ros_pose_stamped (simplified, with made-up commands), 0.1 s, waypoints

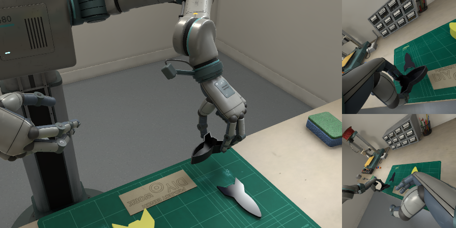R 617 -1 1083, -50 79 -35, 84 34 -43, 42, tips 15 19 122, 24 76 123, 6 76 123, -9 31 78, -19 32 71. L 621 307 929, -2 -9 -100, -91 -41 6, 40, tips 15 -15 122, 24 -70 123, 6 -71 123, -8 -28 66, -17 -31 58. Camera 1103 -47 1405, -73 37 -57, 44 90 1
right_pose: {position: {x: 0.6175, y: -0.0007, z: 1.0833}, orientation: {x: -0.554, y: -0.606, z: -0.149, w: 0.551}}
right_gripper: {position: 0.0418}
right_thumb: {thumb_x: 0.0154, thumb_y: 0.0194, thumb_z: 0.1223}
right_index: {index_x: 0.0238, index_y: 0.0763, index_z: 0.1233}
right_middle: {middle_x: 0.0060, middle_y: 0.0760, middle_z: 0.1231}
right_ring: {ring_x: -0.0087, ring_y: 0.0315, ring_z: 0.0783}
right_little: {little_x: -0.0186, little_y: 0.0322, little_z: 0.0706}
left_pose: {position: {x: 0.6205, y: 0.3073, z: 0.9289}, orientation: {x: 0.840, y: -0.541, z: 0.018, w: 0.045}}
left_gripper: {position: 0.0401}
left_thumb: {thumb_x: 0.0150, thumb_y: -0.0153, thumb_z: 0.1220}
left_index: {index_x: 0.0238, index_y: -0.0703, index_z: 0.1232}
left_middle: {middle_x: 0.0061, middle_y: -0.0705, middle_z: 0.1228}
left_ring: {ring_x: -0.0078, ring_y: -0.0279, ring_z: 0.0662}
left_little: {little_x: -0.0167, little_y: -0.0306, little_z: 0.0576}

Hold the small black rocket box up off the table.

right_pose: {position: {x: 0.6247, y: -0.0058, z: 1.0651}, orientation: {x: -0.556, y: -0.523, z: -0.166, w: 0.625}}
right_gripper: {position: 0.0417}
right_thumb: {thumb_x: 0.0153, thumb_y: 0.0194, thumb_z: 0.1224}
right_index: {index_x: 0.0238, index_y: 0.0761, index_z: 0.1233}
right_middle: {middle_x: 0.0060, middle_y: 0.0765, middle_z: 0.1231}
right_ring: {ring_x: -0.0089, ring_y: 0.0315, ring_z: 0.0787}
right_little: {little_x: -0.0179, little_y: 0.0326, little_z: 0.0708}
left_pose: {position: {x: 0.6226, y: 0.2703, z: 0.9663}, orientation: {x: 0.861, y: -0.489, z: 0.042, w: 0.135}}
left_gripper: {position: 0.0254}
left_thumb: {thumb_x: 0.0158, thumb_y: -0.0323, thumb_z: 0.1182}
left_index: {index_x: 0.0226, index_y: -0.0587, index_z: 0.1211}
left_middle: {middle_x: 0.0056, middle_y: -0.0608, middle_z: 0.1199}
left_ring: {ring_x: -0.0079, ring_y: -0.0278, ring_z: 0.0643}
left_little: {little_x: -0.0167, little_y: -0.0305, little_z: 0.0567}
